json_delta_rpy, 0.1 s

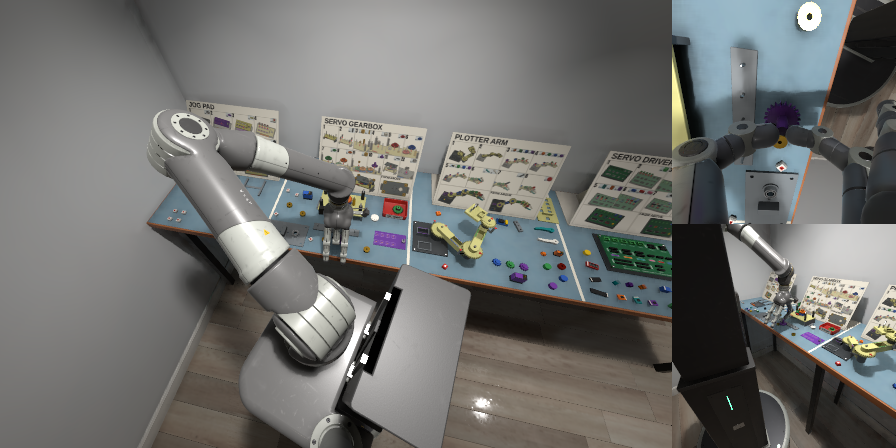R 185 -363 58, -1 5 -100, -33 94 5, 6, tips 0 -17 158, 30 108 170, 0 12 160, -30 109 169. Base. Head -64 56. Camera -29 93 874, 25 -50 -83, -90 -44 0

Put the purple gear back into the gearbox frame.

{"arm": {"position": {"x": -0.4, "y": 0.0, "z": 0.6}, "grip": 0.00, "index": {"index_x": 0.0, "index_y": -2.1, "index_z": 1.5}, "ring": {"ring_x": 0.0, "ring_y": -2.6, "ring_z": 1.6}}}
